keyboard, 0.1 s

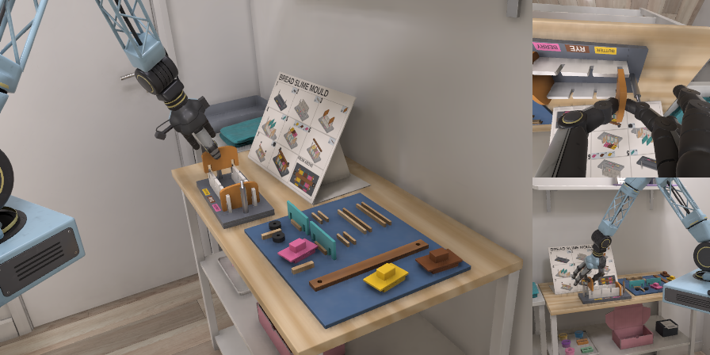R -207 505 1316, 36 90 25, -40 -10 91, 3, tips 0 -14 175, 30 94 176, 0 12 177, -30 94 176. Camera 633, -4 42 91, 99 11 0

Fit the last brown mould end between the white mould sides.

> f7 x3
